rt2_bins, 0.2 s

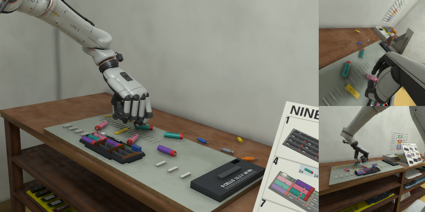R 646 41 62, -3 2 -100, 20 -98 -3, 10, tips 24 44 154, 25 90 157, 9 61 105, -14 57 94, -31 56 85. Base. Camera -110 -701 437, 74 61 -28, 64 -76 5

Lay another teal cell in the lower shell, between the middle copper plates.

0 140 132 128 126 127 188 236 128 128 128 128 128 128 128 128 128 128 128 128 128 128 128 128 128 128
